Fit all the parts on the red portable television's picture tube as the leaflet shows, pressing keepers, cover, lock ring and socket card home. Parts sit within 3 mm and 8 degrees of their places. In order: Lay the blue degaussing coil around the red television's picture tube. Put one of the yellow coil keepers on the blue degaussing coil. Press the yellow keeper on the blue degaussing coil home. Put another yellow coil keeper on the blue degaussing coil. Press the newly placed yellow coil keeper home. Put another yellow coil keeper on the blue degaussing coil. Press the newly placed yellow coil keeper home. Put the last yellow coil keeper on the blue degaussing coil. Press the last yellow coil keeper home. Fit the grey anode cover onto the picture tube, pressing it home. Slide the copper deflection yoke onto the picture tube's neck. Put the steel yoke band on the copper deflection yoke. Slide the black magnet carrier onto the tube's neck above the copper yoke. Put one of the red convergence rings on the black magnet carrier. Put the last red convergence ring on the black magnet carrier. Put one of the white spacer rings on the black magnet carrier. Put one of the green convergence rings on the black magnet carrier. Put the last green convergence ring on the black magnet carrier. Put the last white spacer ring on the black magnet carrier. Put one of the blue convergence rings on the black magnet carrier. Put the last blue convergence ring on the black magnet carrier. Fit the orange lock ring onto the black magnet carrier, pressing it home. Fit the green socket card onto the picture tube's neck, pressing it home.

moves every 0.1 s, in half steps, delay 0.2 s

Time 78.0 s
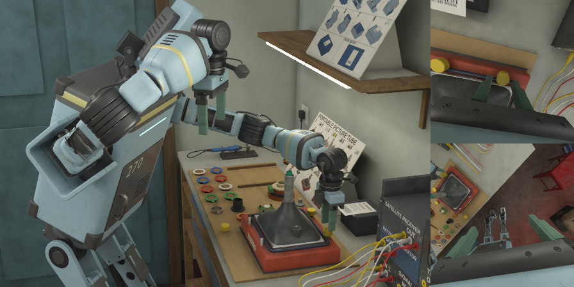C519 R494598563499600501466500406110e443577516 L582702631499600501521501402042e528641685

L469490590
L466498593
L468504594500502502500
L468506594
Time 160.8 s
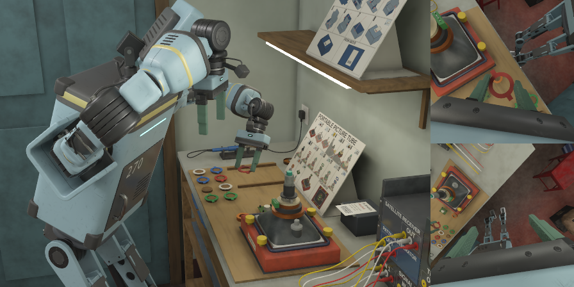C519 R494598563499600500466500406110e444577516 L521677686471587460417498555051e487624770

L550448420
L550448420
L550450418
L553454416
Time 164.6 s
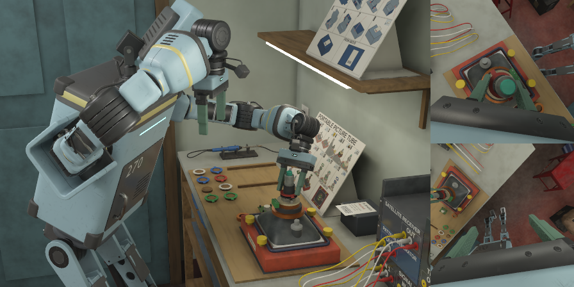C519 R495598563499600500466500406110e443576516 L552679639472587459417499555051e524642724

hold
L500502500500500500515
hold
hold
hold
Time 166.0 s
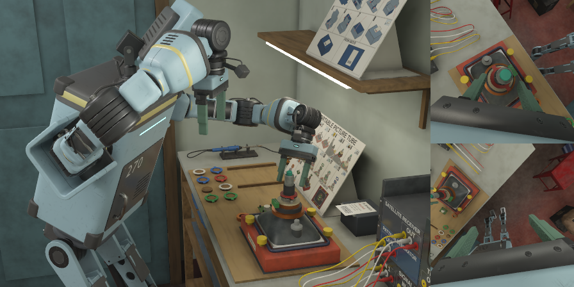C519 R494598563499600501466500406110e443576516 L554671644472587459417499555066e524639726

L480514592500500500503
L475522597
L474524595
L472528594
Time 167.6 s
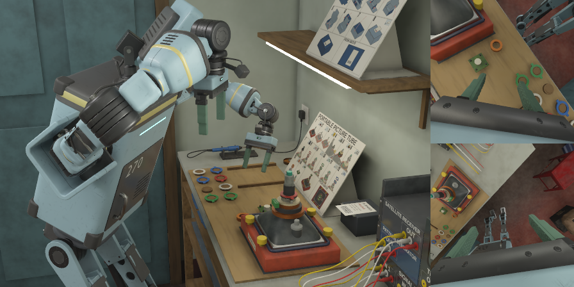C519 R494598563499600501466500406110e443576516 L529693721472587459417500555069e479617773

L453534587502500500500
L449536584
L449534584
L447532584
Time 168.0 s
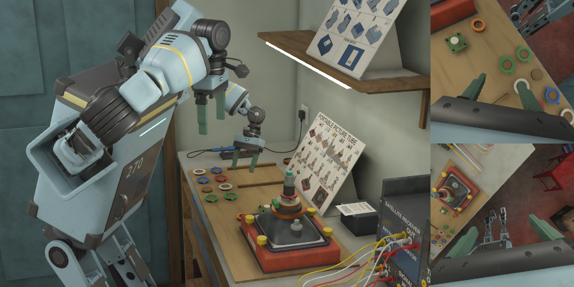C519 R494598563499600501466500406110e444577516 L518701740472587459417500555069e471610775

L446530581502500502500
L449528574
L455524563
L467520545
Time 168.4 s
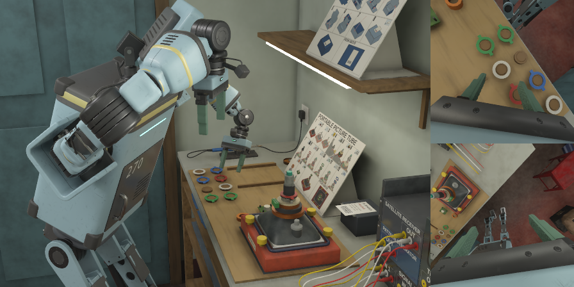C519 R494598563499600501466500406110e444577516 L506708758472587459417499555069e467606776

L479518526
L490512510
hold
hold
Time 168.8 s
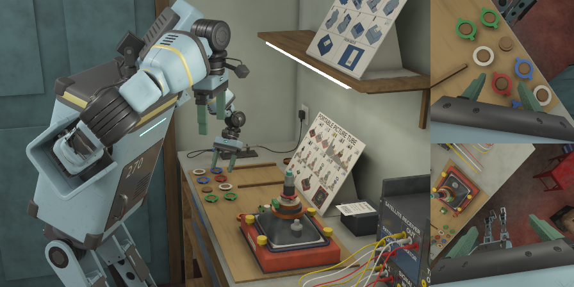C519 R494598563499600501466500406110e444577516 L499712768472587459417499555069e467606776

L500508500
L498518498
L498526498498498500500
L498530500
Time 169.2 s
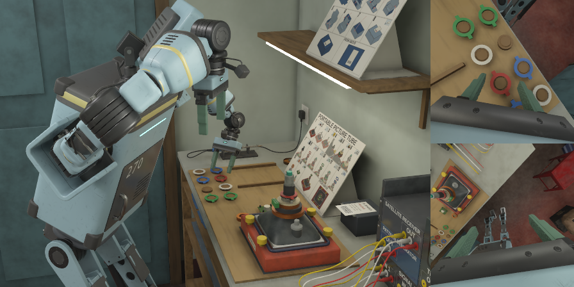C519 R494598563499600501466500406110e444577516 L498714769471587459417499555069e468608776

L498526500
L500520500
L500510500
hold
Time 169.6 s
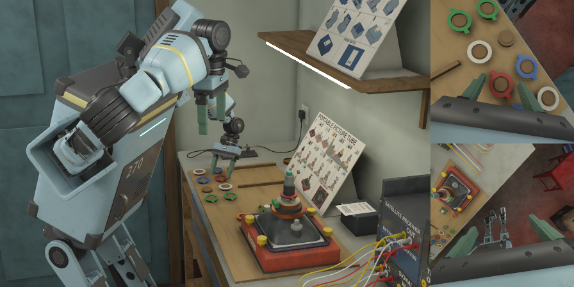C519 R495598563499600501466500406110e444577516 L498720768472586458416499554069e470611776

hold
L500500500500500498460
L500500500500500498460
L500500500500500500460
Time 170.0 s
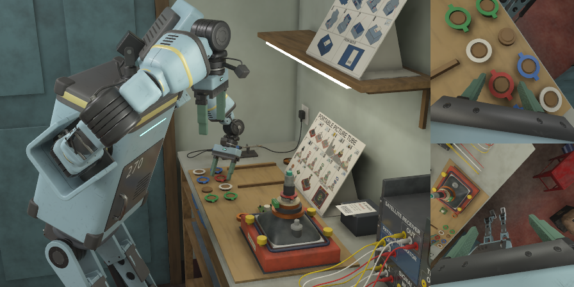C519 R494598563499600501466500406110e444577516 L498721768472586458416499555069e470612776

L500500500500500500490
L500500500500500500490
L500500500500500500490
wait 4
L501484496
L504466491
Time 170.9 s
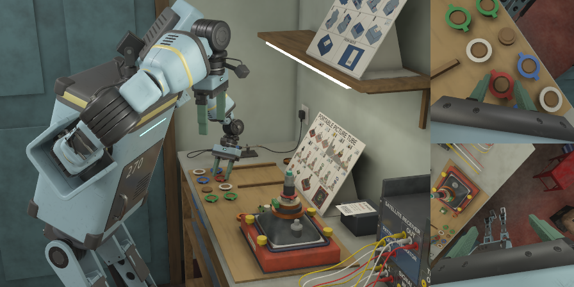C519 R494598563499600501466500406110e444577516 L498721768473587458416500554051e470611776

L511450474e475474503
L521442455
L528440438
L531442424
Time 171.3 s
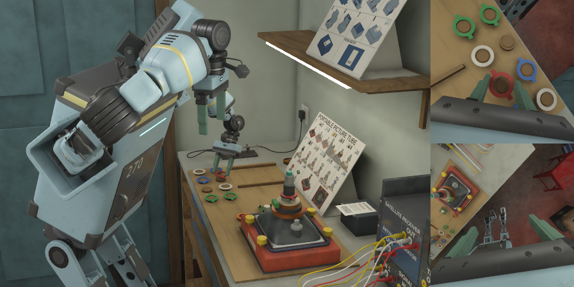C519 R494598563499600500466500406110e444577516 L499714765473587458416500555051e467607776

L534444417
L535448415
L535450415
L535450415
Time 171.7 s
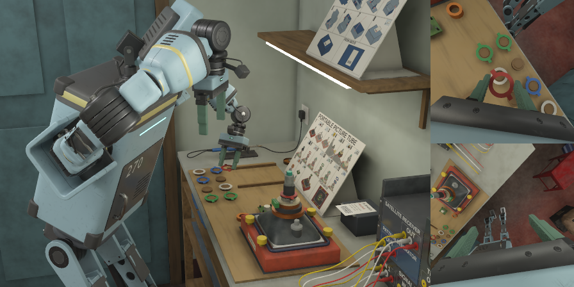C519 R495598563499600500466500406110e443577516 L506701750472587459416499555051e464602776

L535452415
L535452413
L537452413
L535452415
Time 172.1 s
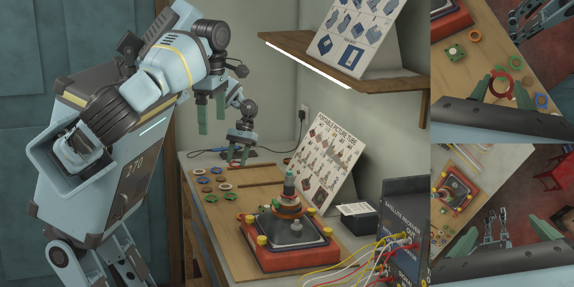C519 R494598563499600500466500406110e443576516 L514690731472587459416499555051e467603776

L535452415
L535452413
L535454413
L537454413
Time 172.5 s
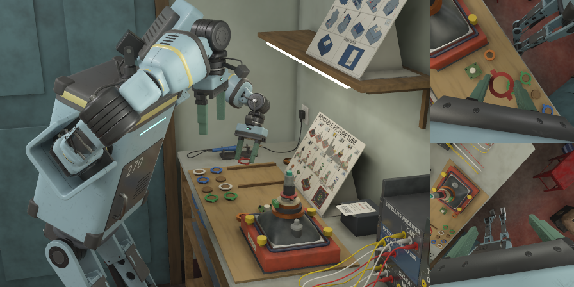C519 R494598563499600500466500406110e443576516 L522680712472587459416499555051e475611774

L537454413
L535456413
L535458411e581550440
L535458411
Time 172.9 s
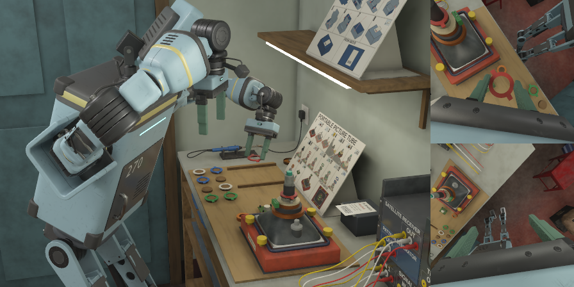C519 R494598563499600500466500406110e443576516 L530669693472587459416499555051e489625768

L536460409
L536464409
L536470409
L538472408
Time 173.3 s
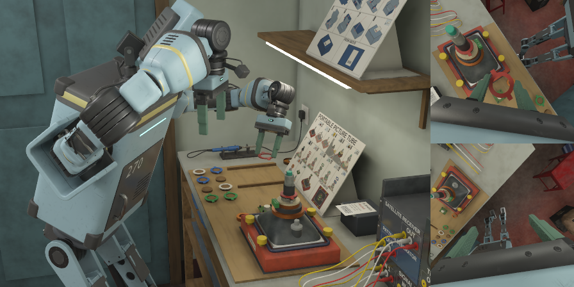C519 R495598563499600500466500406110e444577516 L538660673472587459416499555051e507635753

L538478406
L536486409
L532500421
L524514437
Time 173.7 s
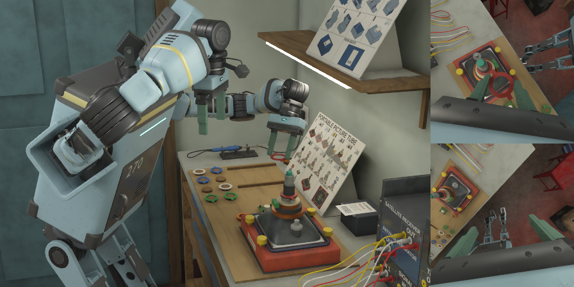C519 R495598563499600500466500406110e444577516 L546654653472587460416498555051e521637733

L515528464
L507540487
L500548498
L500548502
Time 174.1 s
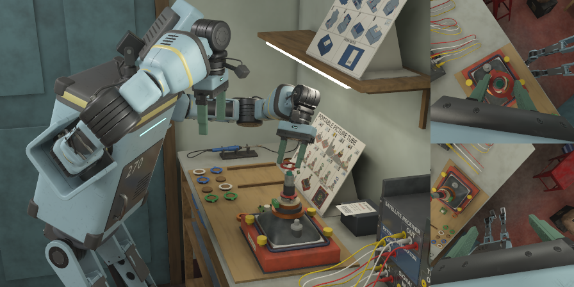C519 R495598563499600500466500406110e444577516 L552658639472587460416499555051e526639720

L500542502
L500534500
L500518500
hold
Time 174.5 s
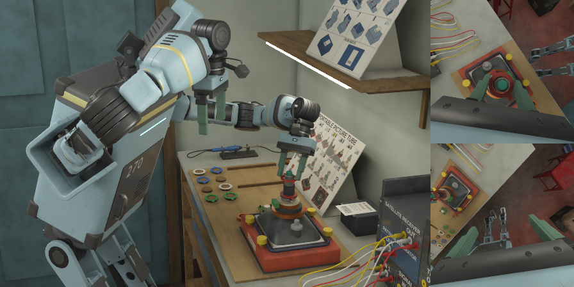C519 R494598563499600500466500406110e444577516 L552667639472587459416499555051e525642721

hold
hold
L500502500
L500504500
L500506502
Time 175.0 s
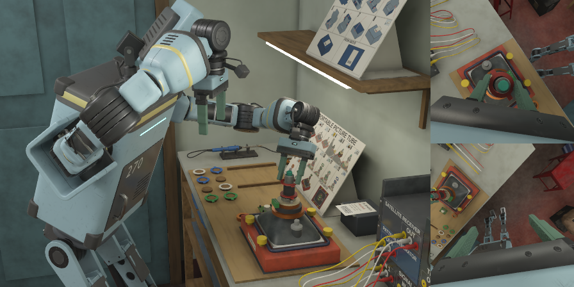C519 R494598563499600501466500406110e443577516 L552669639472587459416499555051e524643721

L500506502
L500506500
L500508498
L500508498
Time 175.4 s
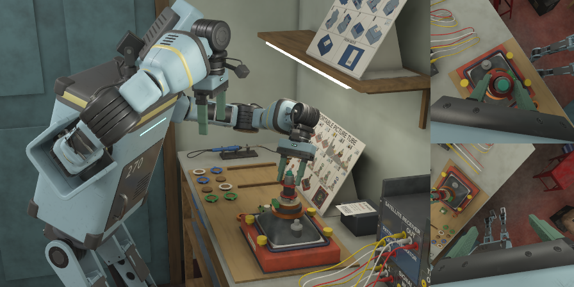C519 R494598563499600501466500406110e444577516 L552670639472587459416499555051e524644722

L500508500
hold
hold
L500500500
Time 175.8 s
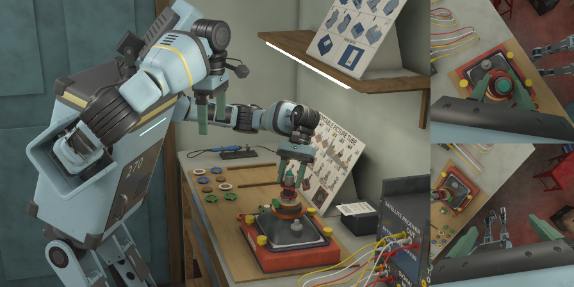C519 R494598563499600501466500406110e444577516 L552672639472587459416499555051e524644722

hold
L500502500
L500512500
L500524500
L500526500
L500522500
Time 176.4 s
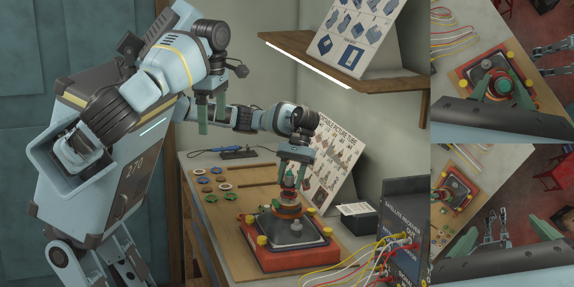C519 R494598563499600501466500406110e444577516 L552674639472587460416499555051e524645722

L500514500
L500508500
hold
L500502500
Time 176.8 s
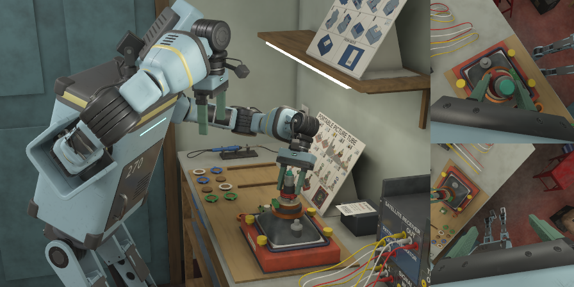C519 R494598563499600501466500406110e444577516 L552678639472587459416499555051e523647722

hold
hold
L500502500500500500515
hold
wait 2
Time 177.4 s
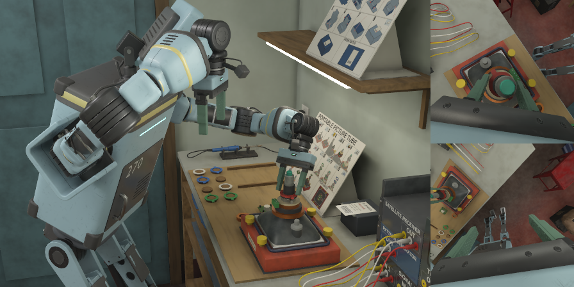C519 R494598563499600501466500406110e444577516 L552678639472587459416499555063e523647722

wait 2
L505486507
L509470516
L512456523
L511454529
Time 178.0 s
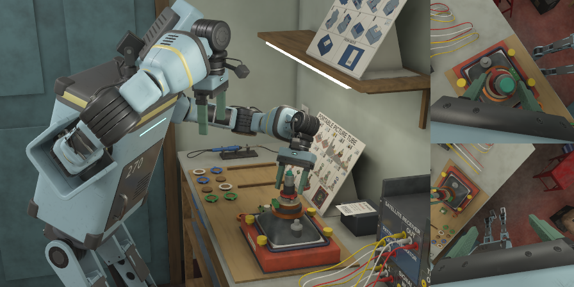C519 R495598563499600501466500406110e444577516 L552676640473587459416499555066e523647722

L502470545
L492492564
L483510580
L476520593500502500503
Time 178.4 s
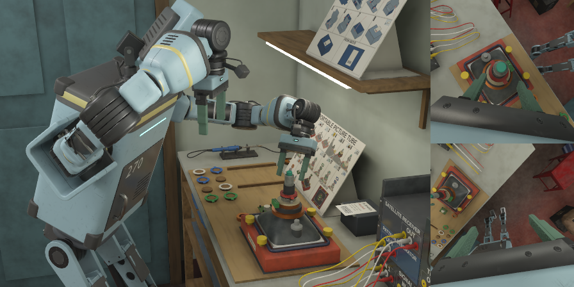C519 R495598563499600501466500406110e443577516 L553669648473587459416499555066e523643727

L473528597
L472532594500500502500
L470536592e440478578
L466540593
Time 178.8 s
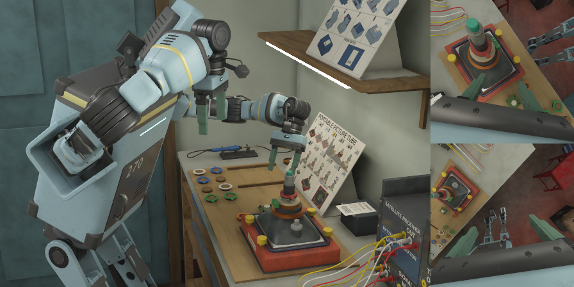C519 R494598563499600501466500406110e444577516 L548674669473587459417499555069e513642743

L464542591
L463544589
L461544586
L459544586
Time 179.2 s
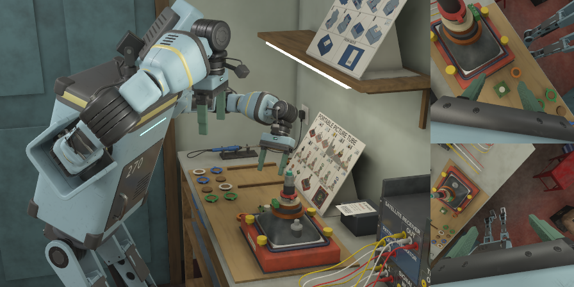C519 R494598563499600501466500406110e443577516 L541682689472587459416499555069e499636760

L457544585
L455546585
L452546582
L450544582
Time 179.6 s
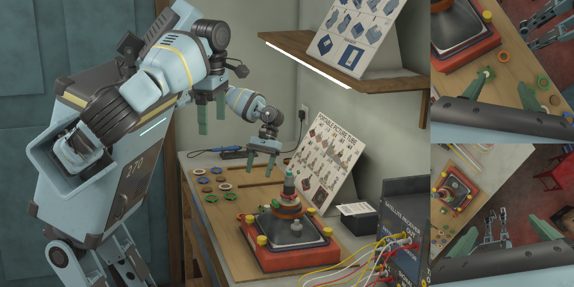C519 R494598563499600501466500406110e443577516 L531692708472587459416499555069e486625770

L448542582
L446540581502500500500
L444540579
L442538579e477474504
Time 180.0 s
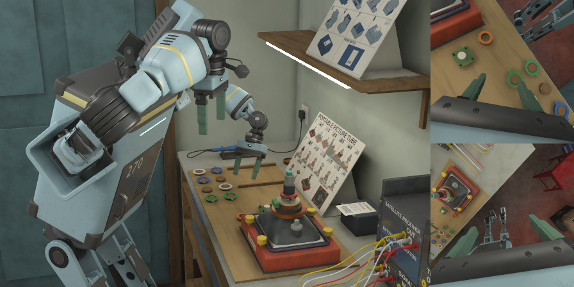C519 R494598563499600501466500406110e443577516 L520702726472587459416499555069e477613774

L443534573e475482505
L450528560e483486503
L463524542
L477520524
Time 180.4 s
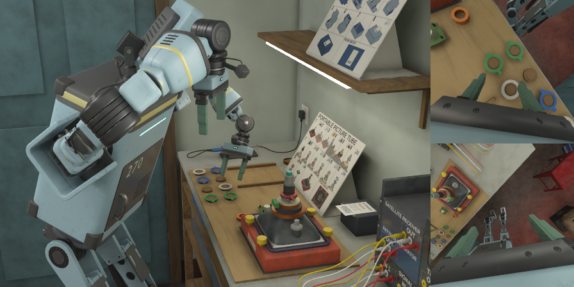C519 R494598563499600501466500406110e443577516 L507709742472587459416499555069e472606775

L490512510
L497504504
hold
hold
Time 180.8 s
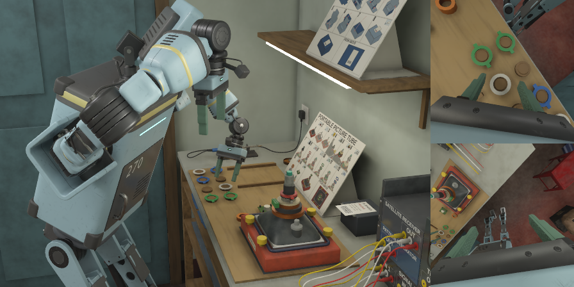C519 R495598563499600501466500406110e443577516 L503713747472587459416499555069e471605775

L500508498
L500518498500498500500
L498526500
L498528500
L500526500
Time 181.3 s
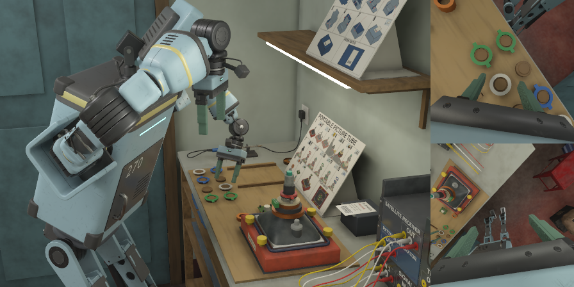C519 R494598563499600501466500406110e443577516 L503715747472587459416499554069e471606775

L500520500
L500512500
hold
hold
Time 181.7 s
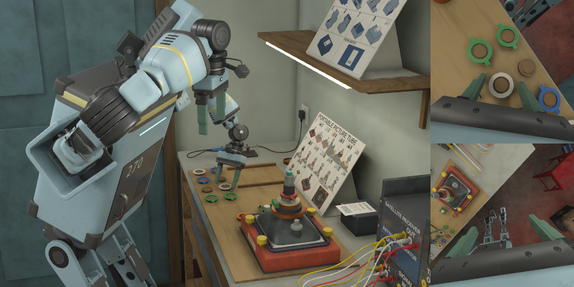C519 R495598563499600501466500406110e443577516 L503720747472587458416499554069e473610775

L500498500500500500460
L500500500500500500460
L500500500500500500460
L500500500500500500490
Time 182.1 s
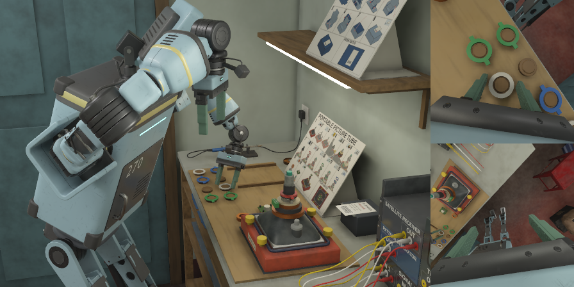C519 R494598563499600500466500406110e443577516 L503721747472587459416499554055e474611775

L500500500500500500490
L500500500500500500490
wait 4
L503486493
L508472481
L518460461
L528454440
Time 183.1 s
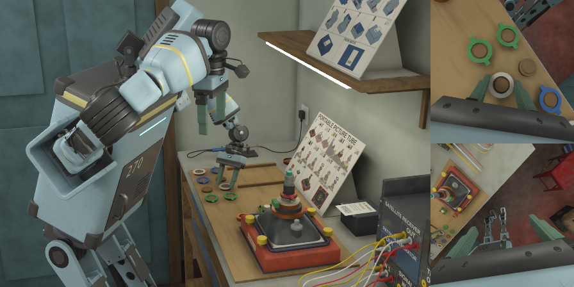C519 R495598563499600500466500406110e443577516 L503720746472587459416499554051e473610775

L534450427
L535446421
L536444417498500500500
L536444417
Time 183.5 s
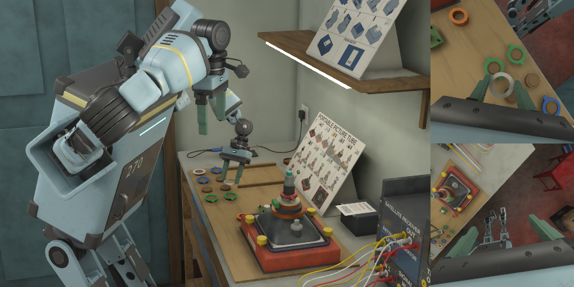C519 R494598563499600500466500406110e443577516 L509710734472587459416499554051e473607775

L536444417
L536442419
L538440420
L535442421
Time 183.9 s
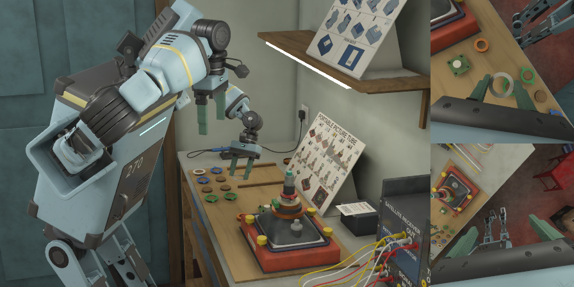C519 R494598563499600500466500406110e443577516 L517698717472587459416499554051e476610774

L536442419
L536440419500502502500
L536440419
L536442419
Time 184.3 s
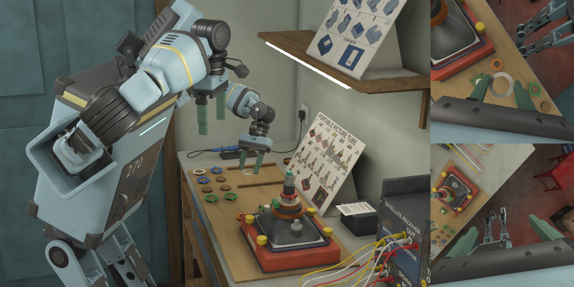C519 R494598563499600500466500406110e443577516 L525685699472587459416499554051e484621771

L536444419e570546444
L536444417e574536435
L538446418
L538448418
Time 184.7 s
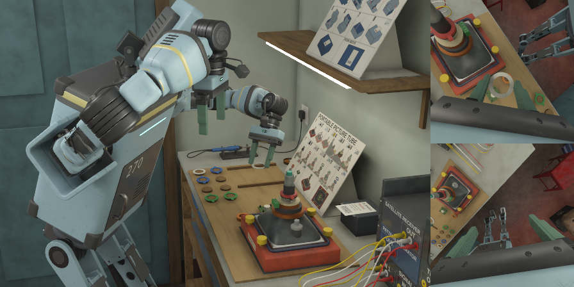C519 R495598563499600500466500406110e443577516 L533672681471587460416498555051e498635761

L537452415
L537458413
L540462410
L540472410
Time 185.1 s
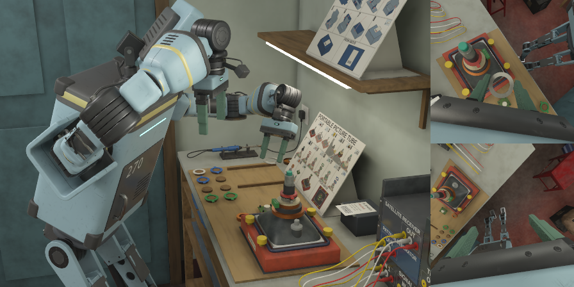C519 R495598563499600500466500406110e444577516 L541660663471587460417498555051e514640743

L533490421
L528506438
L517526465
L507542487
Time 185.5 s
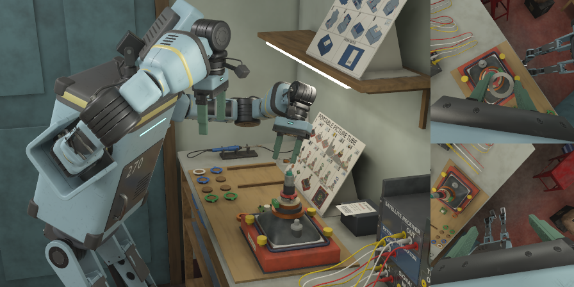C519 R495598563499600500466500406110e444577516 L550654642471587460417498555051e526639720

L500550498
L500548500
L500542500
L500534500
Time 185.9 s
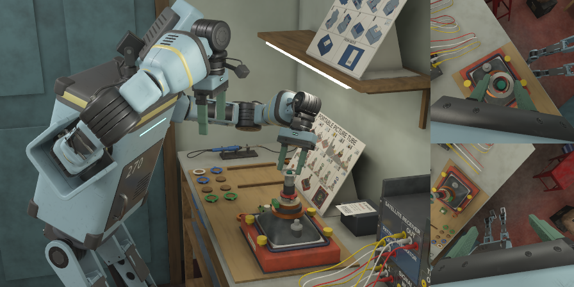C519 R494598563499600500466500406110e444577516 L552662639471587460416498555051e525642719

L500518502
hold
L500500500
hold
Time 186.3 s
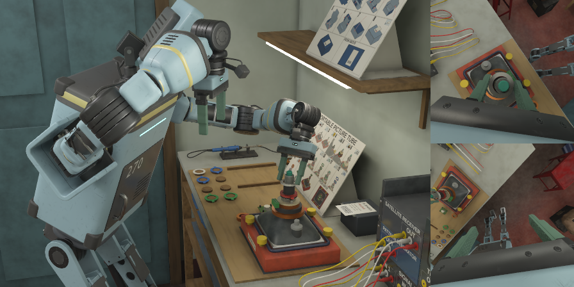C519 R495598563499600501466500406110e444577516 L552669639471587460416498555051e524645720

hold
L500502500
L500504500
L500504500
L500504500
L500506500
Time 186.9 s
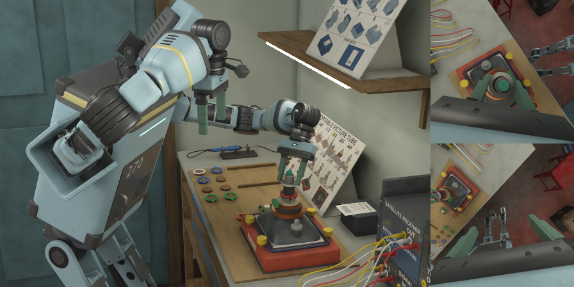C519 R494598563499600501466500406110e444577516 L552670639471587460416498555051e524645720

L500508500
L500508500
L500508500
hold
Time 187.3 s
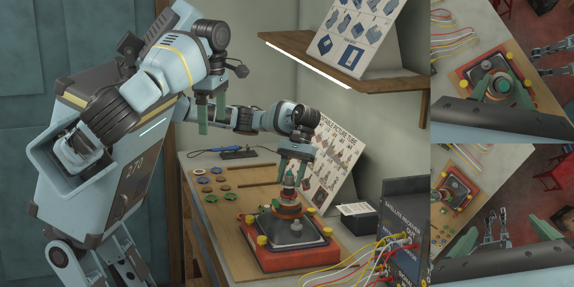C519 R494598563499600501466500406110e444577516 L552671639471587460416498555051e524646720

L500502500
hold
hold
L500510500
L500520500
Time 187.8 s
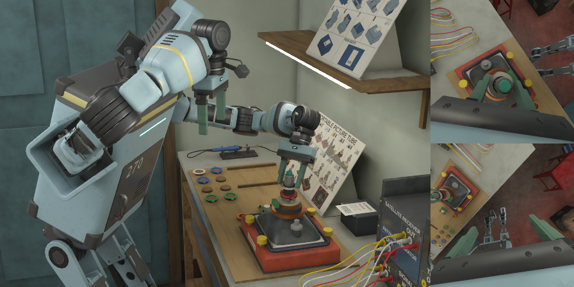C519 R494598563499600501466500406110e444577516 L552672639471587460416498555051e524646721

L500522502
L500518502
L500514500
L500510500
